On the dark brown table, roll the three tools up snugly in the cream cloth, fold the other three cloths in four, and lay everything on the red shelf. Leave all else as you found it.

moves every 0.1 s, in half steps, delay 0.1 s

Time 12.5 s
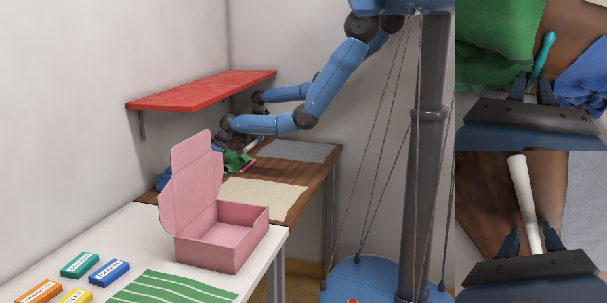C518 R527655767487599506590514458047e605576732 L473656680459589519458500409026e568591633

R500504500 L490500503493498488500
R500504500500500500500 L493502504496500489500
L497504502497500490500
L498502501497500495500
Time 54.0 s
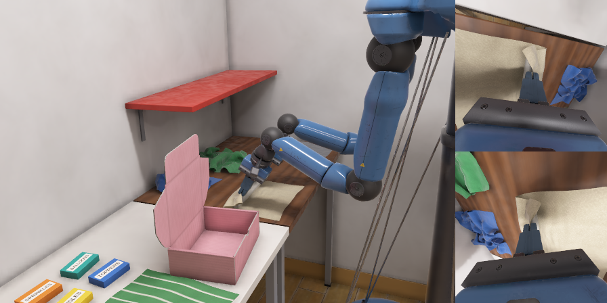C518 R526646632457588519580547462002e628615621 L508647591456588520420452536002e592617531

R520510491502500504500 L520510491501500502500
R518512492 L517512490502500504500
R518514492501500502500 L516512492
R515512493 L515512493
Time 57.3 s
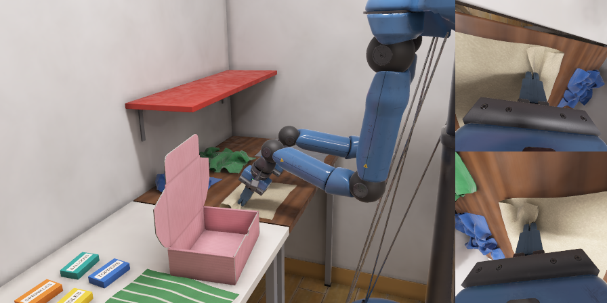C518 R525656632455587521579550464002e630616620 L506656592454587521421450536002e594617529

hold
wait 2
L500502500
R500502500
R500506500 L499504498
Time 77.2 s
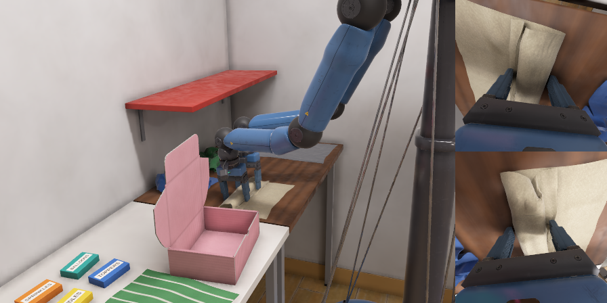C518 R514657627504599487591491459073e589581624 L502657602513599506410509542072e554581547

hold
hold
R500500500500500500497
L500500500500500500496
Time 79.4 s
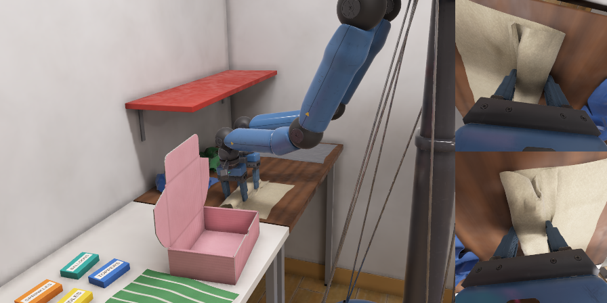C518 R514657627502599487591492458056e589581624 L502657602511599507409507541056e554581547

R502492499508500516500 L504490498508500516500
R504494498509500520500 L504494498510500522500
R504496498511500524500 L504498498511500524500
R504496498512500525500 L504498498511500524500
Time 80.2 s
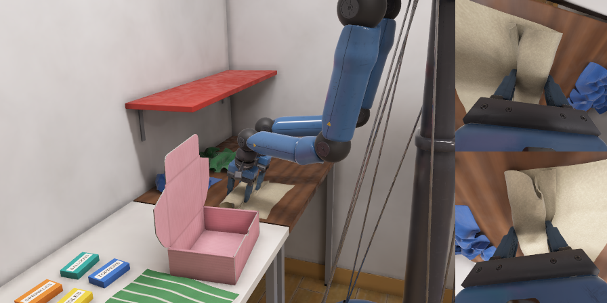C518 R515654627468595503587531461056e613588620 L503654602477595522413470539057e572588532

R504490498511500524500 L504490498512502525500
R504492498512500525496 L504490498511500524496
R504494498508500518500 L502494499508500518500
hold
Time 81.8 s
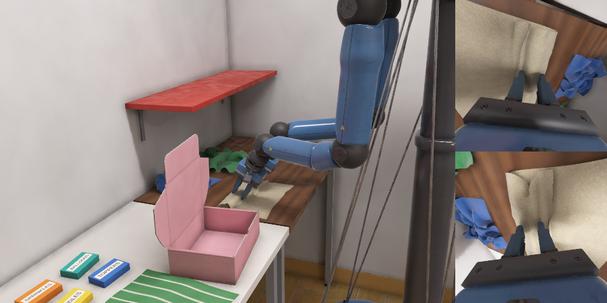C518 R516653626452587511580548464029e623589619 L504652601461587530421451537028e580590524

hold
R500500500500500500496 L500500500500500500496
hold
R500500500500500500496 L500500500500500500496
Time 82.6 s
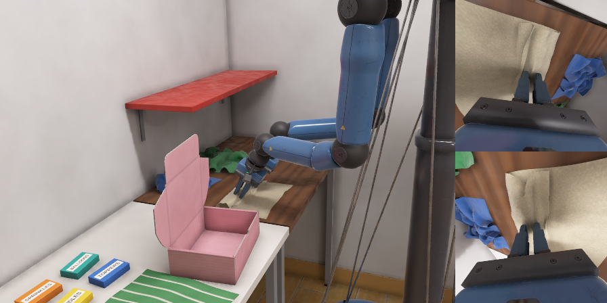C518 R516652626452587511580548464015e623589619 L504652601460587530421451537013e580589524

hold
R498502501500500500497 L498502501500500500497
hold
R500504500499500498497 L500504500499500498497
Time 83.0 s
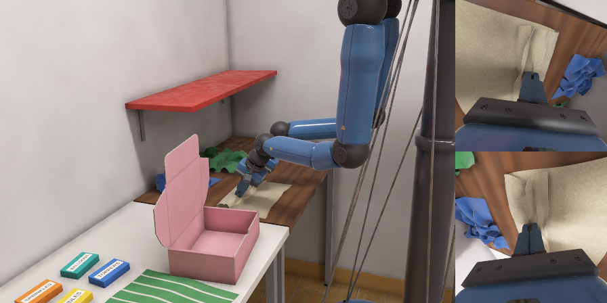C518 R516652626452587511580549464006e623589619 L504652601460587530421451537003e580589524

hold
hold
L497504499500500500500
hold
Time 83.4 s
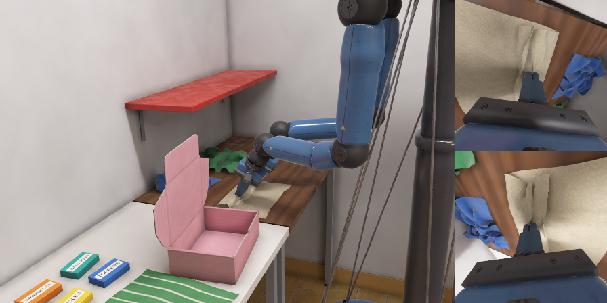C518 R516652626452587511580548464002e623589619 L504652601460587530421451537002e580590524

R502506499 L502504499
R504508498 L504506498
R507510497 L507508497
R511512495 L511510495
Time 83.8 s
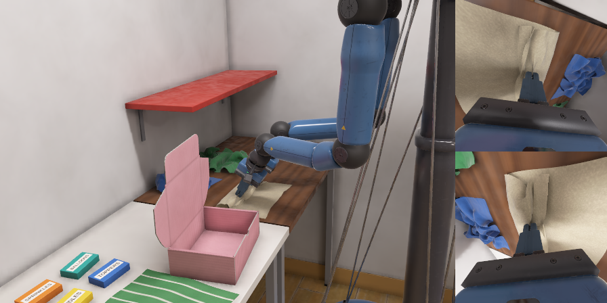C518 R516652626452587511580549464002e623589619 L505652601460586530421451537002e580590524

R511516495 L509516496498500496500
R505520497 L505520497
R502522499497500497500 L502524499497498495500
R500526500495500494500 L500526500497500493500
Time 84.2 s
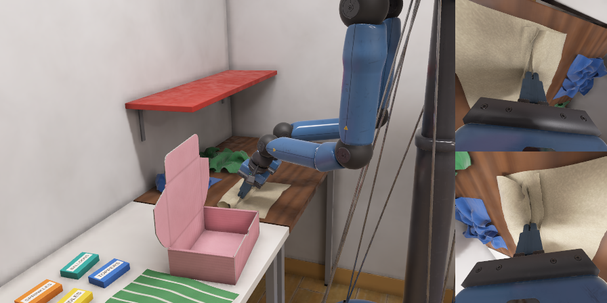C518 R518653625451587511579549464002e625589619 L507653600460587530421451536002e581589523

R498528501495500489500 L498528501494500487500
R496528502493500485500 L496528502494500483500
R493512503493500485500 L491512504495500485500
R498504501492500484500 L497504499493500485500
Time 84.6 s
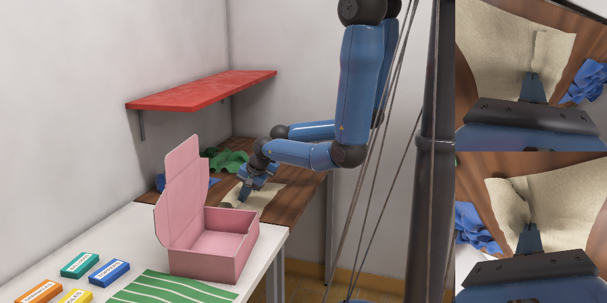C518 R518657625458590508582542462002e622590619 L506657600467591527417459538002e579590525

R503504501492500484500 L502502499493500485500
R502504499492500484500 L500502500493500485500
R498504501492500484500 L498504501492500484500
R496504502492500484500 L496504502492500484500
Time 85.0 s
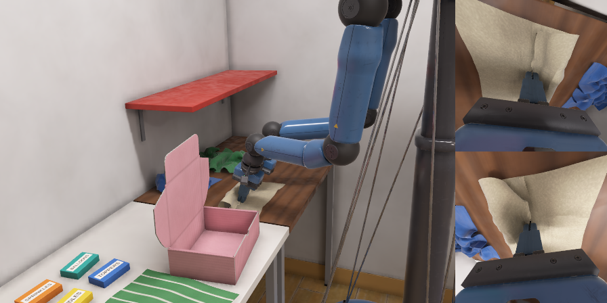C518 R518657625470595502587528460002e614589620 L506657600479595522413472540002e573589531

R496504502492500484500 L496504502492500484500
R498504501492500484500 L498504501492500484500
R500504500493500485500 L498504501493500485500
R500502500494500487500 L498504501494500487500
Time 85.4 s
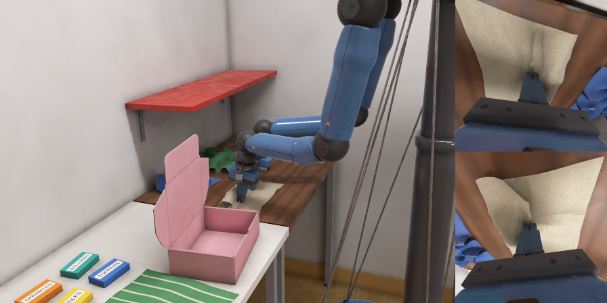C518 R517657625480598498589517459002e608588621 L506657600489598517410483541002e569588534

R499504503496500491500 L498502501496500491500
R497504503497500495500 L500504500497500495500
hold
hold
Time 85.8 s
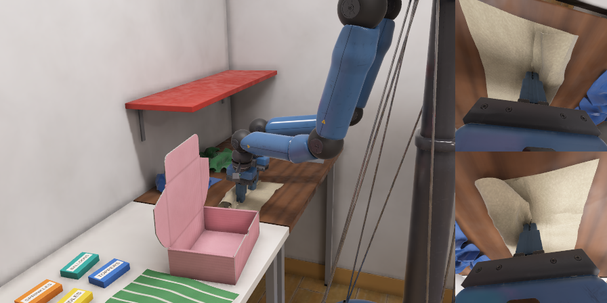C518 R517657626486599495590511458002e604586621 L506657600495599514410489541002e566587537

hold
L498504501
hold
hold
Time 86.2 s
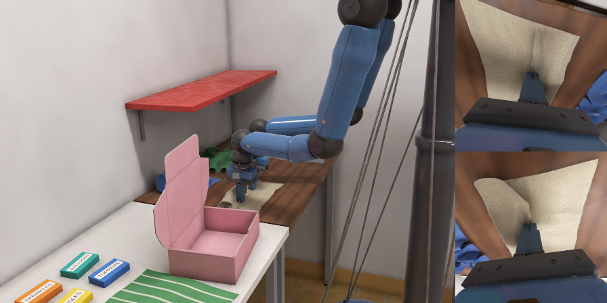C518 R517657626486599495590511458002e604586622 L506657600495599514410489541002e566587537

R502498499501500502500 L500498500
R502492499502500504506 L502492499501500502510
R502494499 L502494499501500502507
R503496497500500500510 L504498498501500502511
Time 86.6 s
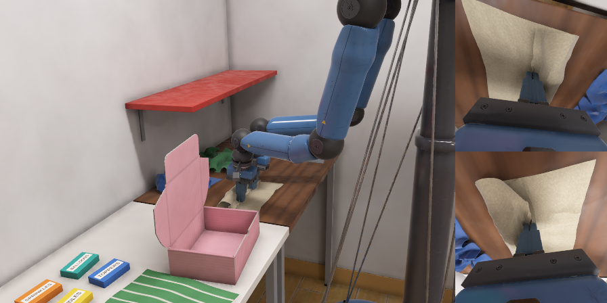C518 R518657626484599496590512458002e606587621 L506657600494599515410488541003e567587537

R505498496501500502500 L507498497501500502500
R507498497502500504500 L507498497502500504500
L505498497
hold
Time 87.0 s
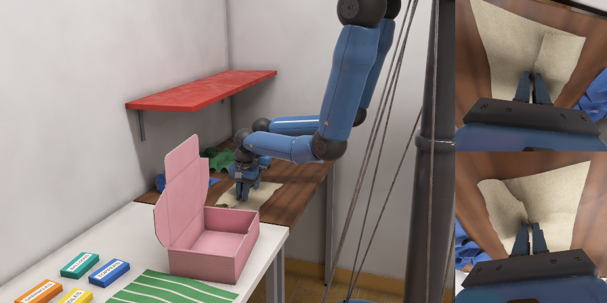C518 R519656625483599496590514459012e607587621 L507656600492598516410486541013e568587535

hold
R500500500
hold
hold
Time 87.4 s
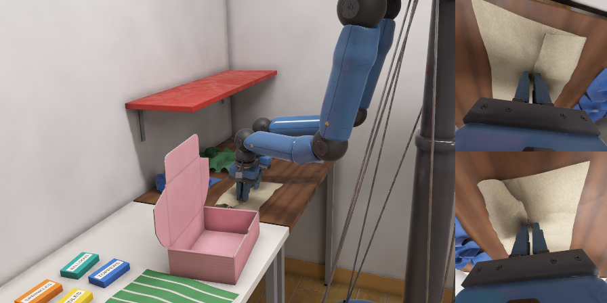C518 R519656625483599496590514459012e608587621 L507656600492598516410486541013e569588535

hold
hold
R502496499 L503496501
R504490498501500502500 L504490500
R505482497 L505480497499500503500
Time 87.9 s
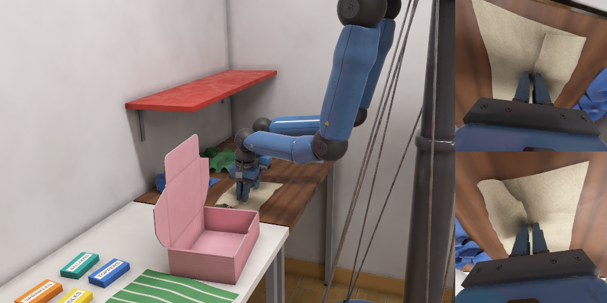C518 R519655625483598496590514459012e609588621 L508656600492598516410486541013e569588535

R504474500501500502500 L503472497
R503468512503500497500 L494468492496500500500
R499466522505500491500 L483468486492500497503
R495476531504502489500 L474478486489500496500
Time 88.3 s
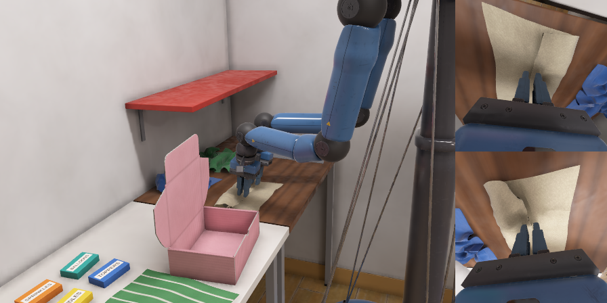C518 R520649626484599498590514459012e608587621 L507649598491599513410486541013e569588535

R492488535502502490503 L469488486489498496500
R491496537502500490500 L466494485488498497500
R489498538502500490500 L465498485488500497497
R489500534502500490497 L468502488490500498500
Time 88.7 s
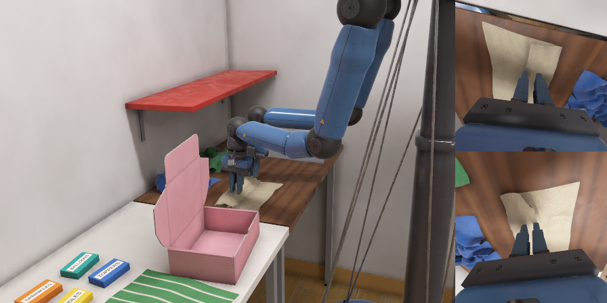C518 R518647634492600500591508458015e601586623 L500647595494600505409493541016e562586539

R489502529503500492500 L471502489490500498500
R492502521 L479502492493500499500
R493502514501500497500 L488502497
L495500498
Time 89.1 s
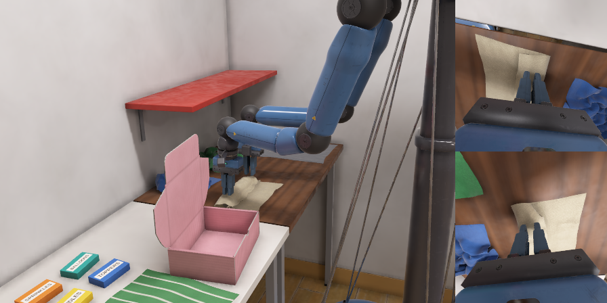C518 R516647639496600501591504458013e597584625 L495647593495600499409496542009e558584542

hold
L500500500
hold
hold
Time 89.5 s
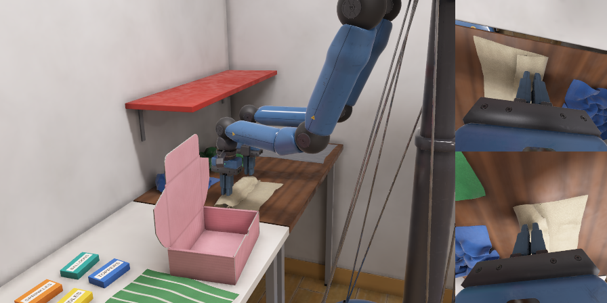C518 R516648640497600501591503458009e596584625 L494648593495600499409496542009e558584542

hold
hold
R498500501 L500500500
R496502502 L498502501499500498500
R495506504 L495506503
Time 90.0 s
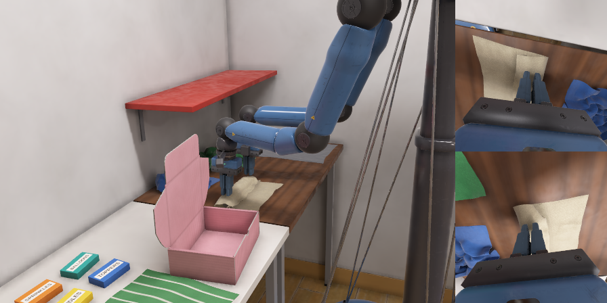C518 R515648640497600501591503458009e596584625 L494648593495600499409496542009e558584542

R492510506499500498500 L491510504
R489510505 L489510505499500498500
R491510504 L489510505
R493508503 L493506503
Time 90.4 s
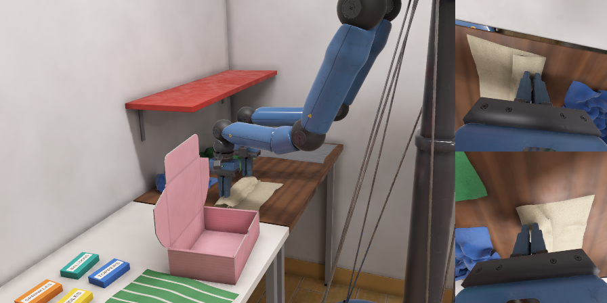C518 R513650642498600501591502458009e593582626 L491650594497600498409498542009e555582545

L496502502
R498500501500500500500
hold
hold
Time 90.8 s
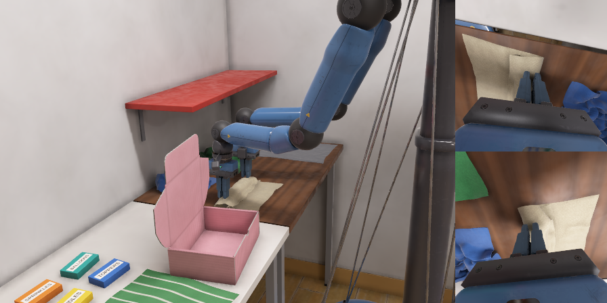C518 R513651642498600501591502458009e592582626 L491651594497600498409498542009e554582545

hold
L500502500
R502502499 L500504500
R502504499
R500506500 L502502499
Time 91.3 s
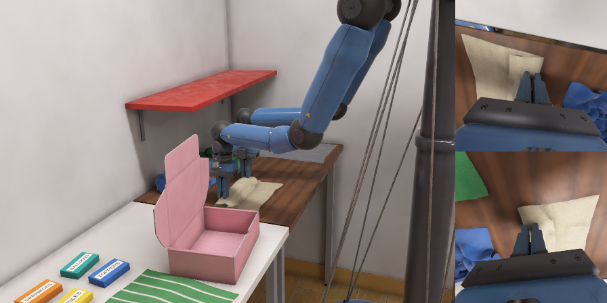C518 R513651642498600501591502458009e592582626 L491651595497600498409498542009e554582545

R501504497 L504502498
R507504497 L507502497
R513504494 L511502495
R515504493 L513502494
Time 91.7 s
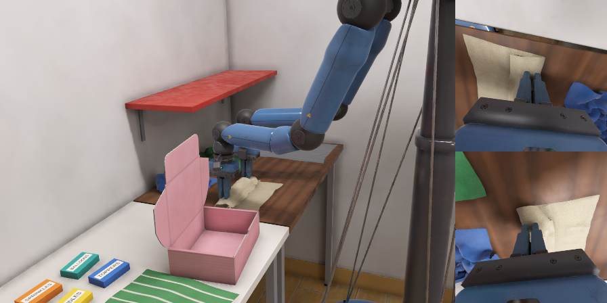C518 R514652641498600501591502458009e593582626 L492651594497600498409498542009e555582544

R515504493 L513502494
R515504493 L515502493
R515506493 L515504493
R513504494 L513504494
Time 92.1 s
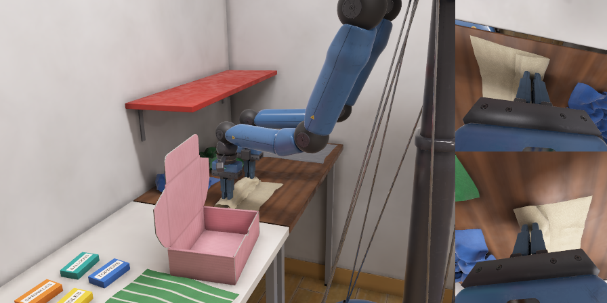C518 R516652640498600501591502458009e595583625 L495651593496600498409497542009e557583543

R515504495499500498500 L513502494
R515506495 L513500494
R511504495 L510500498
R507504497
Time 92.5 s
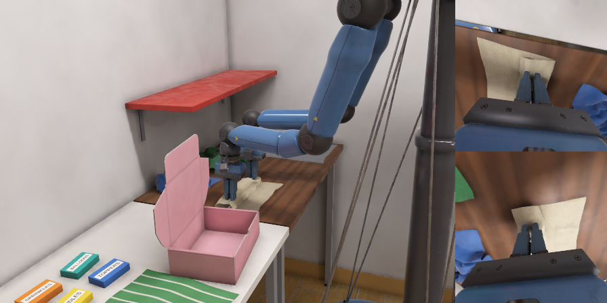C518 R519652639498600501591502458009e598584625 L497652591497600498409498542009e560585541

hold
hold
hold
hold
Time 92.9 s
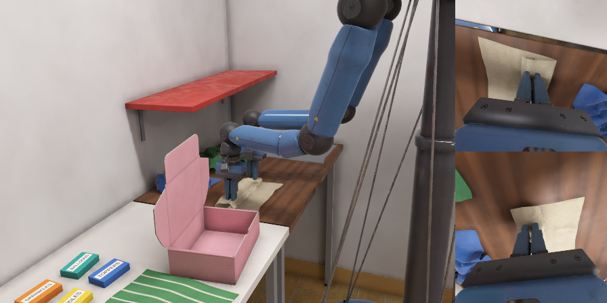C518 R519652639498600501591502458009e598585624 L498652591497600498409498542009e560585541

hold
hold
hold
R503504501
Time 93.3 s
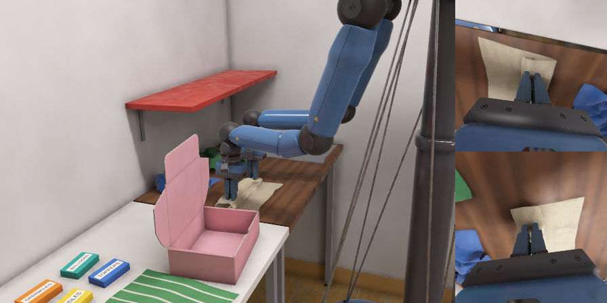C518 R519652639498600501591502458009e598585624 L498652591497600498409498542009e560585541

hold
hold
R503498501500500500506 L499494498500500500505
R503492503500500500509 L499486498500500500508
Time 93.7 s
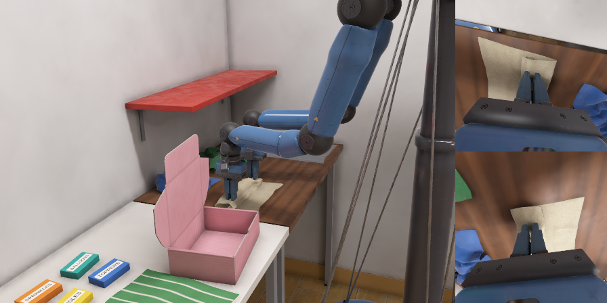C518 R519652638498600501591502458009e599585624 L498651591497600498409498542009e560585541

R500480504 L499480498
R498474505499500498529 L497476497497500499528
R494482505498500496500 L489484501498500496500
R487494506498500496531 L483494506497500495527
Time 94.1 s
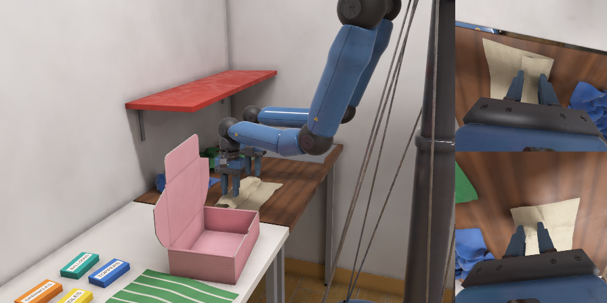C518 R519648640499600500591501458034e599585625 L497647591497600497409499542037e560585541

R485498507497500495500 L478500510497500495500
R485500507497500493500 L478502510497500495500
R489508505497500495500 L485510507497500495500
R496518502 L493516503498500496500
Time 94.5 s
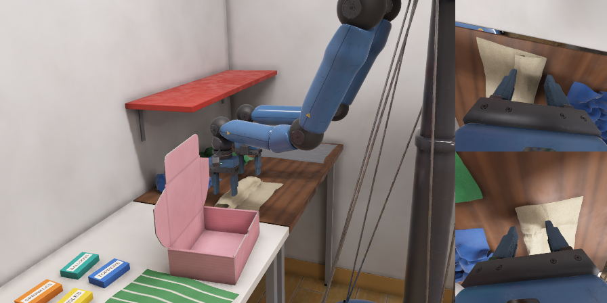C518 R516648641503600498591496458058e593583626 L492647593502600496409503542058e554582545

R500522500499500498500 L498522501
R502524499 L502522499500500500500
R500522500 L502522499
R500520500 L500520500
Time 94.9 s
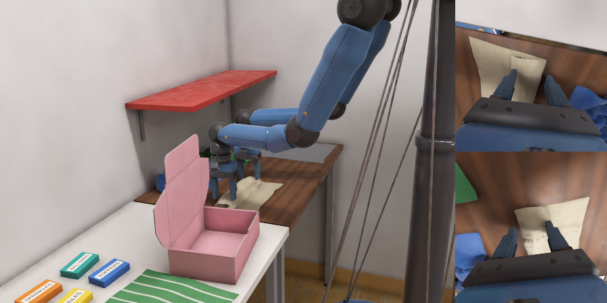C518 R516653641505600497591495458058e591581627 L492652593503600495409505542058e552581546

R500518500 L501518502
R500514500 L500514500
R500508500 L500508500500500500500
R500506500 L500506500
